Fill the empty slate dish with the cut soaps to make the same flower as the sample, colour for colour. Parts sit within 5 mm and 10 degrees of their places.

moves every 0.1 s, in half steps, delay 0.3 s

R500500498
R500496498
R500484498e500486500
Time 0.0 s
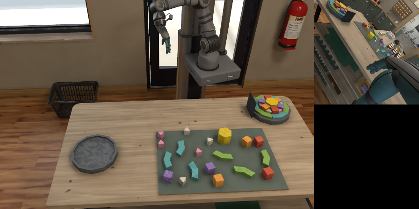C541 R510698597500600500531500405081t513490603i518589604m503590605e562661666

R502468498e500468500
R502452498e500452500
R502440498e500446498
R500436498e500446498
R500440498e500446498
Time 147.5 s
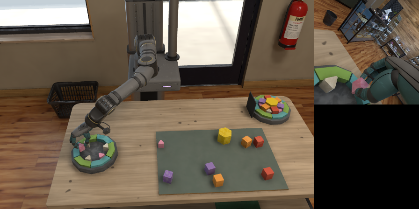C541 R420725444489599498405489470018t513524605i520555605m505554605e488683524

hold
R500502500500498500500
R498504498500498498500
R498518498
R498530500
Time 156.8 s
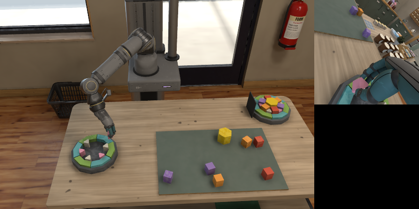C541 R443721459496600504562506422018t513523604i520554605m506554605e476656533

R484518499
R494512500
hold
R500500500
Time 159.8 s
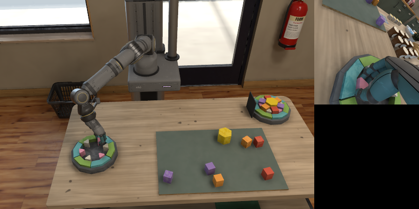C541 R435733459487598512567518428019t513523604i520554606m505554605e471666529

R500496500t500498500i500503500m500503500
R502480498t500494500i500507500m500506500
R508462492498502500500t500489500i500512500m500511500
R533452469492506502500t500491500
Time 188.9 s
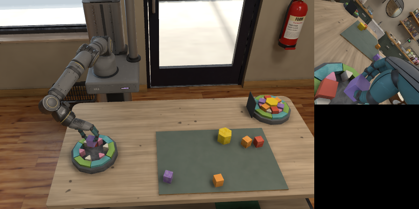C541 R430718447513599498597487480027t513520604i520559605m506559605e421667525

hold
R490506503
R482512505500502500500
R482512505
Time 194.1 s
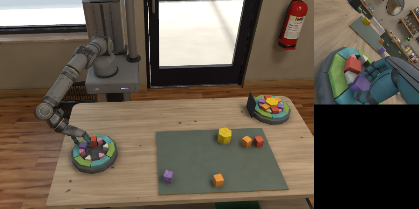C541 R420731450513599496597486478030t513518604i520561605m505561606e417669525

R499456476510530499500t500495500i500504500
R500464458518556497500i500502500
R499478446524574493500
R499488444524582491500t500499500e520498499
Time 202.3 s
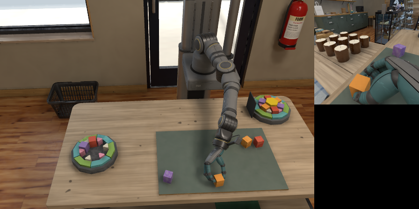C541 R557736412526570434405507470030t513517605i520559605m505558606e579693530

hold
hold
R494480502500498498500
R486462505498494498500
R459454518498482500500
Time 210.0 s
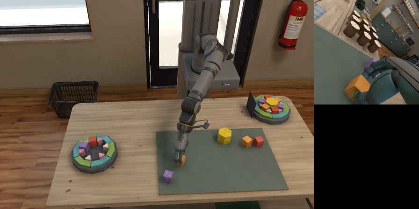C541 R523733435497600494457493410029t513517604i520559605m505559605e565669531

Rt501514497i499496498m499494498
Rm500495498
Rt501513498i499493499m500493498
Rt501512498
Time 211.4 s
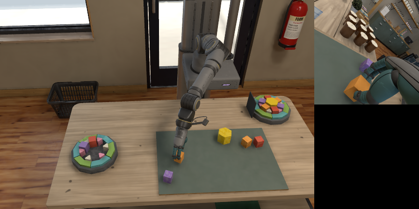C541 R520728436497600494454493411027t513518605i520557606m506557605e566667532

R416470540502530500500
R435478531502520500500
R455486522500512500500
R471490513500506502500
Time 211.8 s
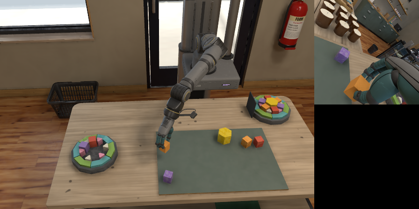C541 R504720443496600495437494423027t513518605i520557606m506557605e564664533

hold
R496498502
hold
hold
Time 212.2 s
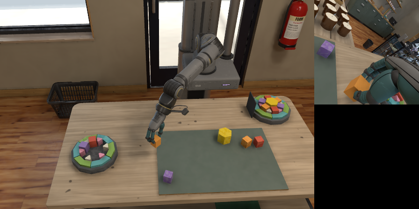C541 R497718447495600496432494427027t513518605i520557606m506557605e561664533

B500498500
B500489500
B500476500
B500463500
B500453499
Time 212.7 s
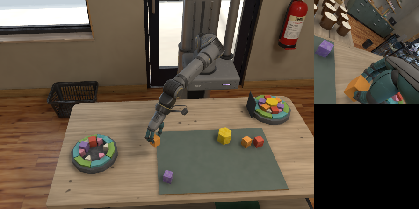C541 R496718447495600496432493427027t513518605i520557606m506557605e561664533

R498500500500500498500 B500444499
B500437499
B500432499
B500431499
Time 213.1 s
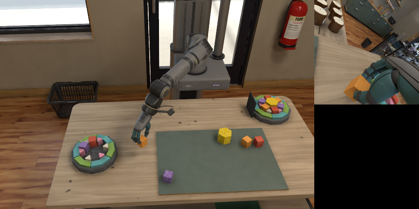C541 R477718446495600496431493428027t513518605i520557606m506557605e541664532

B500433499
B501438499
B501445499
B500453500
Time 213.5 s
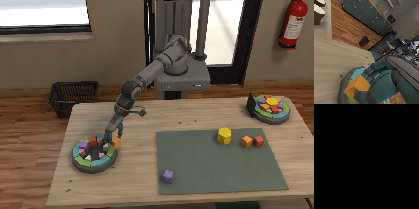C541 R452718445495600496431494428027t513518605i520557606m506557605e520664531

B500464500
B500477500
B500490500
hold
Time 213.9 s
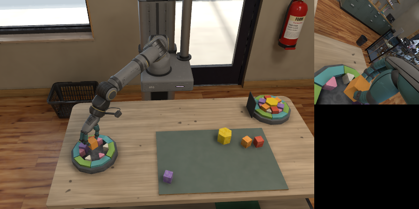C541 R430718444496600496431494428027t513518605i520557606m506557605e497664530

hold
hold
hold
R506506498
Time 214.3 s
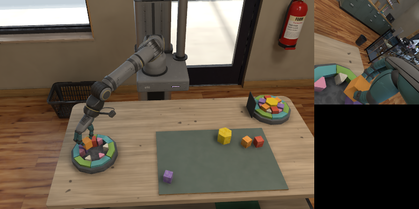C541 R427718444495600496431494428027t513518605i520557606m506557605e491664530

R514512499
R514512499500498500500
hold
hold
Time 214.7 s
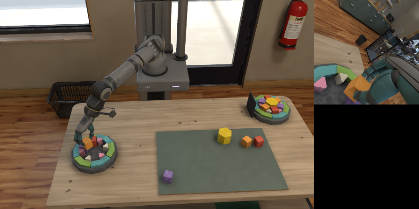C541 R427718444495600496431494428027t513518605i520557606m506557605e491664530

hold
R498500500
Rt500513497i500494498m499495498
hold
R498502502498502498500
R498508502
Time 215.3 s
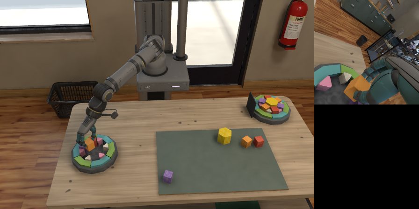C541 R428719444495600496432494427027t513518605i520557606m506557605e492664530

R498520502
R500530502
R500534500
R500534500
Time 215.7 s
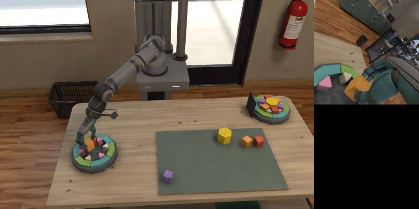C541 R428720444496600495431494428027t512518604i520557605m505558605e492664530

R500534500
R500530500
R500524500
R500516500
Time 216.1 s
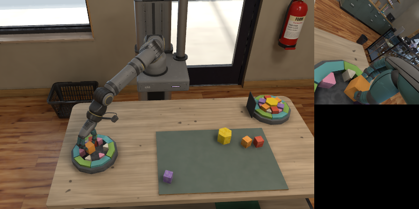C541 R428725444496600495431494428027t512518604i520557605m505558605e492666529

R500512500
R500508500
hold
hold
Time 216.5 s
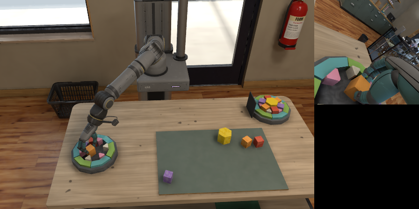C541 R428730444496600495431494428027t512518604i520557605m505558605e492667528

hold
hold
hold
R498502502
Rt502513497m500494499
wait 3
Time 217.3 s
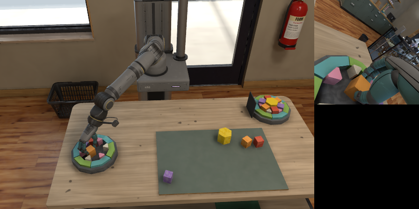C541 R428731444496600495431494428027t512519604i520557605m505558605e492668528

R500500500500502500500
R500500500500506500500
R498500496
R494500494
R490500490
R488500490
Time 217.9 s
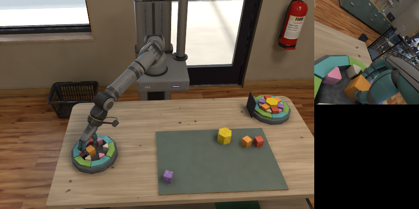C541 R428731444496600495430494429027t513519604i520558605m505558606e492668528

R488500490
R488500490
R488500490
R488500488
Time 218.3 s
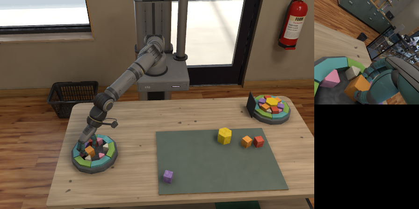C541 R427731443496600495429494430027t513519604i520558605m505558606e491670528

R488500490
R488500490
R488500490
R490502492
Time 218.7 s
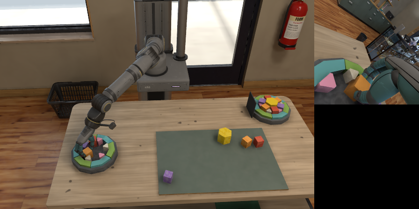C541 R425731441496600495429494430027t513519604i520558605m505557606e487673527

R494504492
R496504496
hold
hold
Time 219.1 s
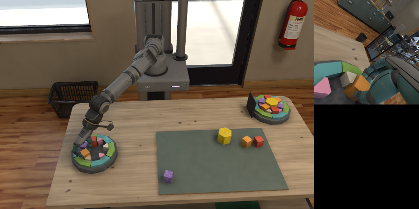C541 R423731440496600495429494430027t513519604i520558605m505558606e485675527

hold
R500500500
hold
hold
hold
R500500500
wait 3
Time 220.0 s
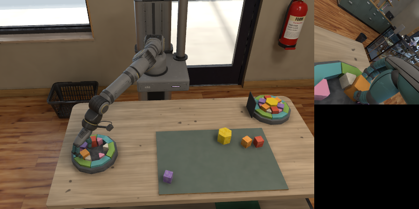C541 R423731439496600495429494430027t513518604i520558605m505557606e484676527

R498502500t501509498i499496499m500496499
R498504500t500503500i500499500m500499500
Rt500499500i500501500m500501500
Rt500499500i500502500m500502500
Rt500498500i500502500m500502500
R498498498t500498500i500503500m500503500
R500480498t500494500i500507500m500508500
R508462496t500493500i500508500m500509500
R538454491496496498500t500495500m500506499
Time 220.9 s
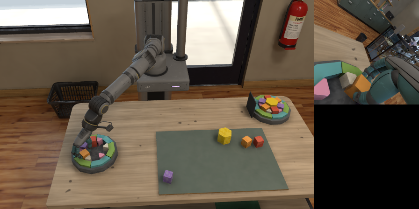C541 R423731439496600495429494430031t513516605i520560605m505559606e484676527

R575458483494492494500t500499500
R613470472490484492500
R639484467486480487500
R652494464483476485500
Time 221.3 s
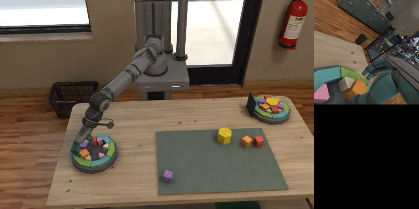C541 R426726438497600494430493429045t513510605i520567605m505568605e485674527

R658500462483472483500
R658502462483470481500
R658504462483470479500e532480511
R656504462483470477500e524488509
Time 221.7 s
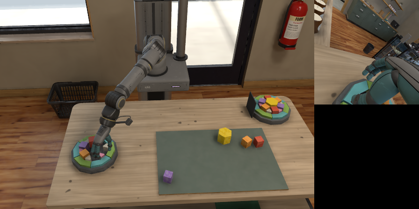C541 R449723432505599486438492422045t513511605i520568605m505568605e496666529

R656504462483470477500e520498503
R646502464485474479500e516504501
R635502465489478484500
R615502470490482488500
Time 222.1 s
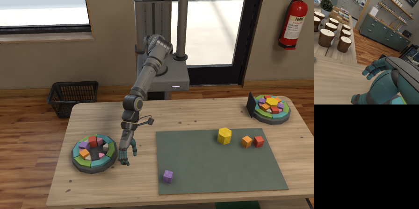C541 R480724425521595478453490412044t513511605i520568605m505568605e503662531

R595502476492486490500
R571502483
R553500488498494494500
R530500493
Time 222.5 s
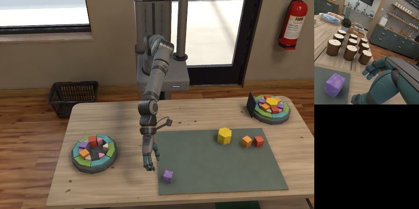C541 R501725419531592475463488408044t513511605i520568605m505568605e506665530

hold
R502498498
hold
hold
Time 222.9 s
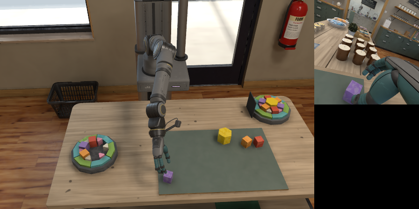C541 R508725418534591475465488407044t513511605i520568605m505568605e507667530

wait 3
R498498500
hold
hold
R502508492
R507518484498502500500
R507534482
R504544488
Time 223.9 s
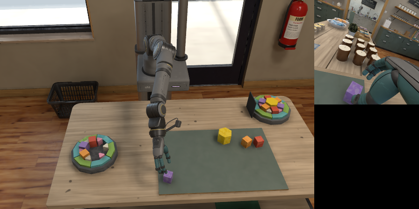C541 R508724417534591475465488407044t513511605i520568605m505568605e507667530

R502544494
R500536498
R500522500
hold
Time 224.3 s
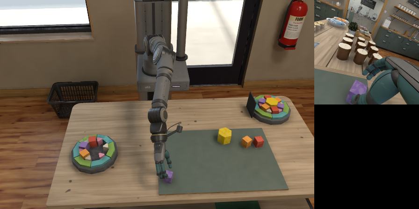C541 R509731415534590474464487408044t513511605i520568605m505568605e507674528

hold
hold
hold
Rt500506500i500495500m500495500
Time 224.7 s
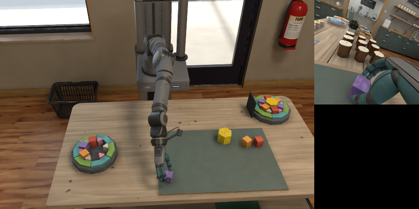C541 R509734415534590474464487408044t513511605i520568605m505568605e506675527

hold
R500500500i500495500
Rt500505500i500495500m500495500
Rt500504500i500495500m500495500
Rt500504500i500495500
Rt499500500i500494500m500495500
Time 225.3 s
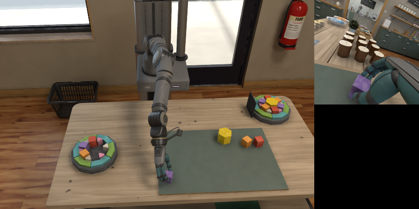C541 R509734415534590474464487408035t513516605i520563605m505563605e506675527

Rt500503499i499498499m500499499
Rt500509498i499497499m500498499
Rt501515497i499496499m500497499
Rm500496499
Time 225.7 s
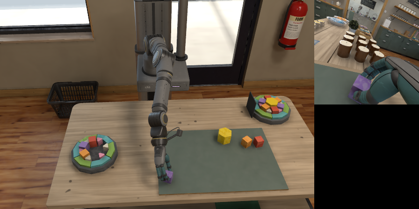C541 R509734415534590474464487408029t513517605i521558606m505559605e506675527

Ri499494498m500494498
Ri499492498
hold
Ri499493499
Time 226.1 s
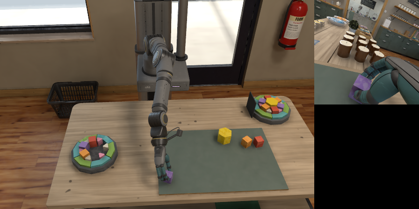C541 R509734415534590474464487408027t513520604i520559606m505560605e506675527

hold
R498496500
R496480502500502500500
R488462506500504500500
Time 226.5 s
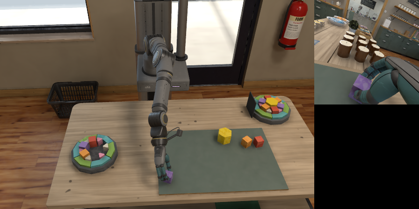C541 R509734415534590474464487408027t513520605i520559605m505559605e506675527

R459452518500518500500
R425452535500534500500
R392462550500554500500
R372470559502570500500
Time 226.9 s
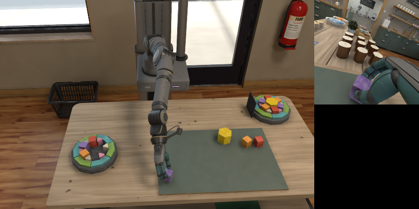C541 R508731415534590474463487408027t513520605i520559605m505559605e507674528

R366476561502582500500
R368476559500588500500
R376476555498590500500e570564505
R380478553498590500500e548578496
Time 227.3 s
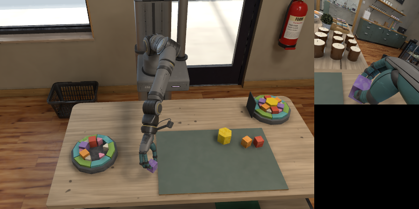C541 R491725423525590465437488424027t513520605i520559605m505559605e512664532

R380478553498590502500
R376480555500590502500
R374482555500584502500
R376486553500576500500
